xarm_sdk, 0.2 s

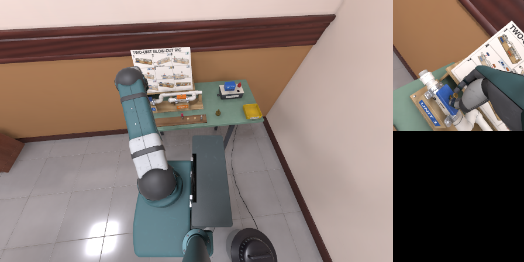R 313 -669 156, 0 0 -100, 33 -94 0, 7, tips 15 30 124, 17 60 126, 6 45 70. Base. Head -90 58. Camera -60 104 912, 0 -53 -85, -100 0 0
arm.set_servo_cartesian([312.5, -668.7, 156.2, 179.9, -0.1, 19.4])
arm.set_gripper_position(66)
arm.move_thumb(14.7, 30.0, 124.5)
arm.move_index(16.8, 60.1, 125.6)
arm.move_middle(6.4, 44.8, 69.6)
base.move(0.0, 0.0, 0.0)
head.move(-90.1, 58.1)

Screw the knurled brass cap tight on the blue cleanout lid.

arm.set_servo_cartesian([312.7, -668.7, 156.3, 179.9, -0.1, 19.5])
arm.set_gripper_position(14)
arm.move_thumb(4.0, 35.1, 124.6)
arm.move_index(27.0, 56.2, 125.8)
arm.move_middle(6.4, 44.7, 69.2)
base.move(-0.1, 0.0, 0.0)
